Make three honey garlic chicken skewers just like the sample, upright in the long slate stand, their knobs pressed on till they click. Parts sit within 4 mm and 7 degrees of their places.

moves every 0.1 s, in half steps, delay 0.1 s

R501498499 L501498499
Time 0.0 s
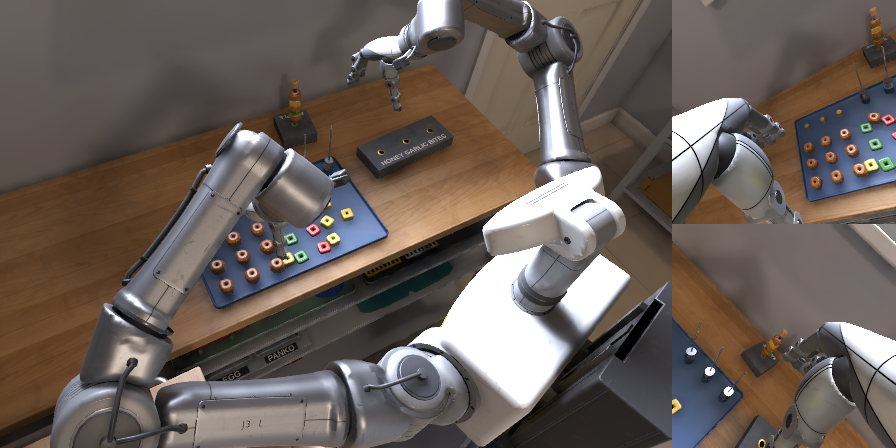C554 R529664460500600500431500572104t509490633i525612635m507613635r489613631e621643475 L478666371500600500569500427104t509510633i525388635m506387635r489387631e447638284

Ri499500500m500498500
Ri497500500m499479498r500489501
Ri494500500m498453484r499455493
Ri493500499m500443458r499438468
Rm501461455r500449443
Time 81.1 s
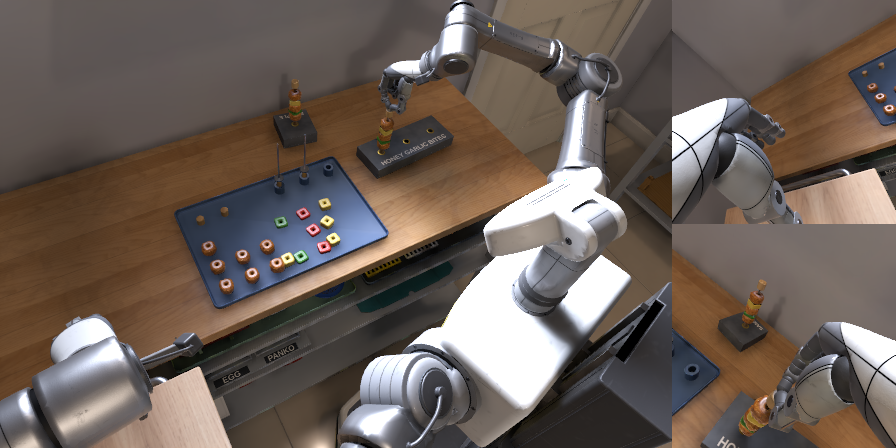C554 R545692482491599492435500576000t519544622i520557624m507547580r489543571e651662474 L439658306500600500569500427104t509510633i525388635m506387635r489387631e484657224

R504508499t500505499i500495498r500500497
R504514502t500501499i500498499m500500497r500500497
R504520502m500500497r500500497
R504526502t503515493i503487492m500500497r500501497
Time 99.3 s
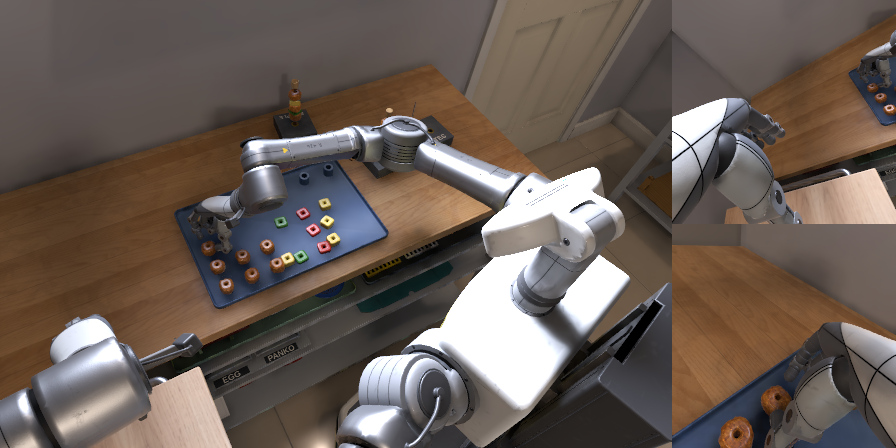C554 R442733405481594472418500557022t515524622i517577624m507547580r489543571e549690448 L438658306500600500569500428104t509510633i525388635m506387635r489387631e484657224

R499514496
hold
hold
hold
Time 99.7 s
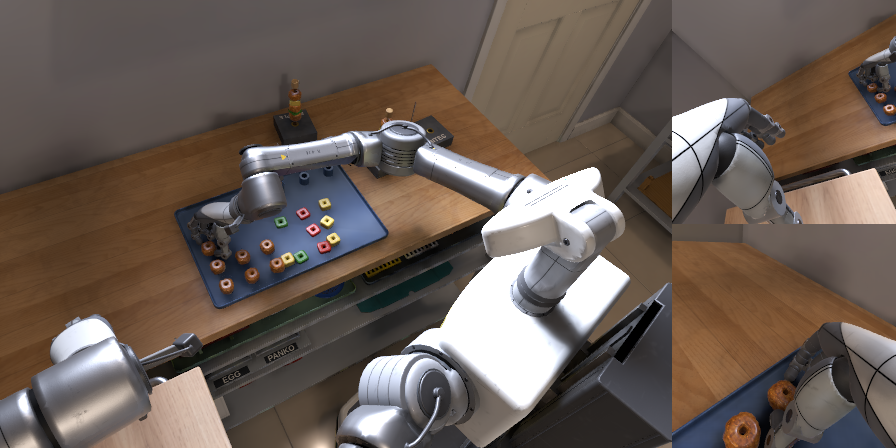C554 R441735404481594471418500557022t515524622i517577624m507547580r489543571e549692448 L438658306500600500569500427104t509510633i525388635m506387635r489387631e484657224

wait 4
Rt500503500i500497500
Rt501505500i501495500
Ri501495500
Rt501505500i501495500
Rt500501500i500499500
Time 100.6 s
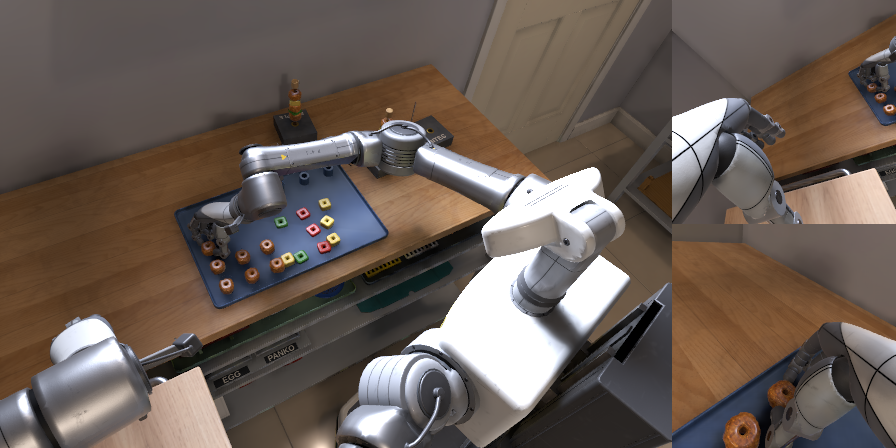C554 R441735404481594471418500557016t516528622i518573624m507547580r489543571e549691448 L438658306500600500569500427104t509510633i525388635m506387635r489387631e484657224

Rt500503499i500497499m500500499r500500499
Rt500504499i500496498m500500497r500500497
Rt500505499m500500496
R504486499t500504499r500500497
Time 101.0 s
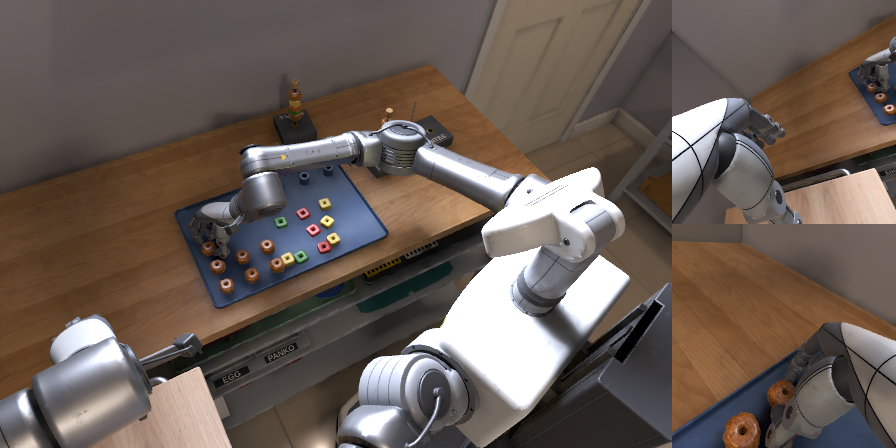C554 R441735404481594471418500557014t516529622i518572624m507547579r489543570e549691448 L438658306500600500569500427104t509510633i525388635m506387635r489387631e484657224

R504466499t500504499m500500497r500500497
R510448505t500504499m500500497r500500497
R522438512500502500500t500504499m500500497r500501498
R541436525e524474530
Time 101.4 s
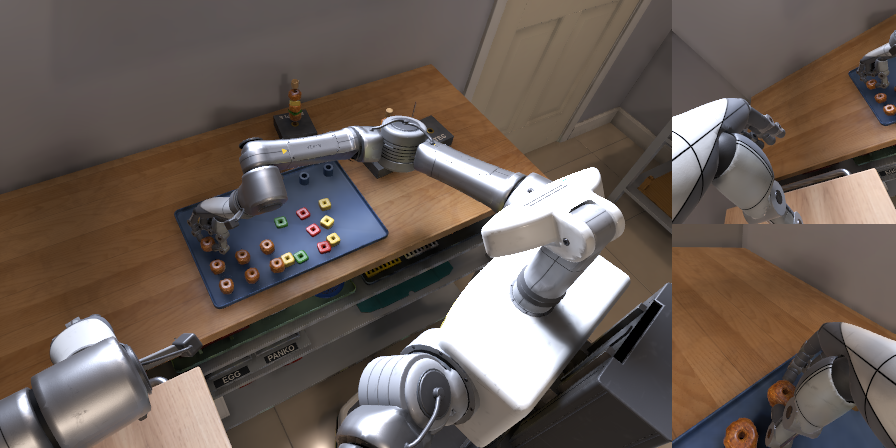C554 R442729404481594472418500557014t516529622i518572623m507547574r489543566e549688449 L438658306500600500569500427104t509510633i525388635m506387635r489387631e484657224

R562442536500502500500t500504499i501496499m500501498r500501499e540482542
R576448545500504500500
R584454551499504499500
R588456553499504499500
